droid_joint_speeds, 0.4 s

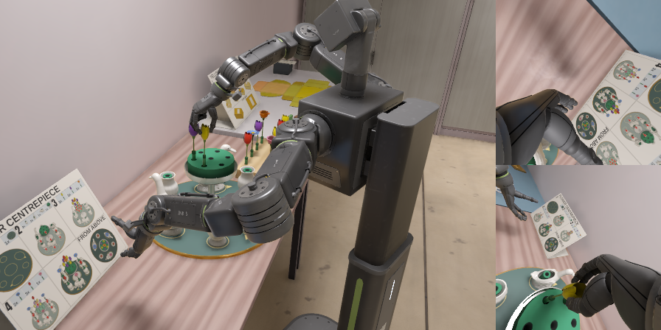R joints 116 6 -103 97 89 -49 45, 450 155 310, 0 -2 -100, 61 80 -1, 20, tips 12 21 104, 20 54 105, 5 55 105, -9 36 49, -18 34 45. L joints 83 119 -109 122 60 -29 -152, 359 543 166, 96 17 -22, 21 3 98, 81, tips 13 12 103, 17 -91 104, 4 -92 105, -11 -92 102, -23 -90 84. Torso joints 755. Base. Camera -456 1015 864, 57 -67 -48, -75 -66 3

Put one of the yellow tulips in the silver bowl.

[-0.02, -0.01, -0.02, 0.00, -0.03, 0.02, 0.02, 0.94, 0.004, -0.002, 0.000, 0.000, 0.000, 0.000, 0.000, 0.000, 0.000, 0.000, 0.000, 0.000, 0.000, 0.000, 0.000, 0.00, 0.00, 0.00, 0.00, 0.00, 0.00, 0.00, 0.00, 0.000, 0.000, 0.000, 0.000, 0.000, 0.000, 0.000, 0.000, 0.000, 0.000, 0.000, 0.000, 0.000, 0.000, 0.000, 0.000, 0.000, 0.000, 0.000]
